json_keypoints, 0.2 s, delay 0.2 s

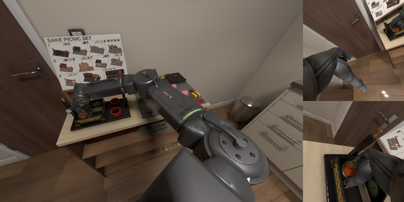R 661 -16 879, -1 3 -100, 94 35 0, 38, tips 12 5 104, 12 73 105, 5 37 54, -8 35 48, -18 34 44. L 429 343 1162, 0 0 -100, -100 0 0, 81, tips 13 10 103, 18 -89 104, 3 -90 105, -11 -90 102, -24 -88 86. Base. Head -42 43. Camera 115 -55 1331, 54 -50 -68, -67 -74 0
{"right": {"points": [662.1, -18.9, 999.0, 634.0, -25.6, 879.0, 688.1, -5.5, 879.1], "thumb": [11.8, 5.2, 104.4], "index": [12.2, 73.5, 105.4], "middle": [5.1, 37.4, 54.5], "ring": [-8.2, 34.7, 48.3], "little": [-18.2, 33.8, 44.0]}, "left": {"points": [428.9, 342.9, 1282.2, 378.3, 342.7, 1162.3, 478.9, 342.8, 1162.1], "thumb": [12.7, 10.4, 103.3], "index": [17.7, -89.0, 104.3], "middle": [3.3, -89.5, 105.2], "ring": [-10.5, -90.1, 102.1], "little": [-23.6, -87.9, 85.7]}, "base": [0.0, 0.0, 0.000], "head": [-0.739, 0.744]}

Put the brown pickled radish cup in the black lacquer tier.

{"right": {"points": [662.7, -19.6, 1080.0, 634.6, -26.1, 960.0, 688.7, -6.1, 960.1], "thumb": [11.9, 4.8, 104.4], "index": [12.3, 74.1, 105.4], "middle": [5.1, 37.0, 61.5], "ring": [-8.3, 33.7, 52.7], "little": [-18.2, 32.8, 49.0]}, "left": {"points": [428.8, 342.6, 1282.3, 378.2, 342.6, 1162.4, 478.8, 342.6, 1162.2]}, "base": [0.1, 0.1, 0.000], "head": [-0.738, 0.744]}
